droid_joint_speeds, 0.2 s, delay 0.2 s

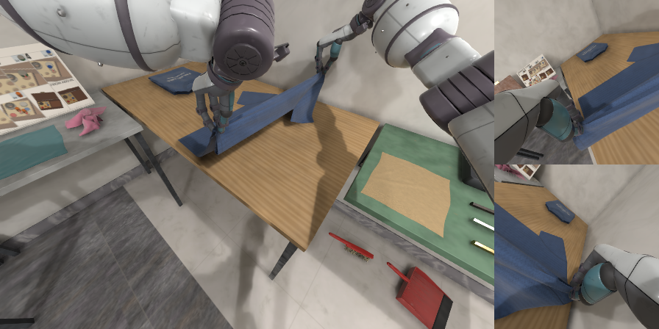R joints 123 31 -60 35 88 -70 -46, 1053 -384 196, 13 -5 -99, 73 68 6, 0, tips 22 44 155, 30 65 156, 6 63 156. L joints 153 29 -106 123 79 -103 132, 643 57 196, 5 4 -100, -73 -68 -7, 0, tips 21 -45 154, 30 -64 155, 6 -61 153. Torso joints 291. Base. Head -3 48. Camera 254 -4 458, 67 -4 -74, -5 -100 0

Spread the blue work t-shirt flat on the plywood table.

[0.01, 0.20, 0.04, 0.39, 0.03, 0.08, 0.29, 1.00, 0.000, -0.007, 0.003, 0.000, 0.000, 0.000, 0.000, 0.000, 0.000, 0.19, 0.09, 0.01, 0.02, -0.06, -0.04, -0.25, 1.00, 0.000, 0.000, 0.000, 0.000, 0.000, 0.000, 0.000, 0.000, 0.000, 0.000, 0.000, 0.000, 0.00, 0.00, 0.00]
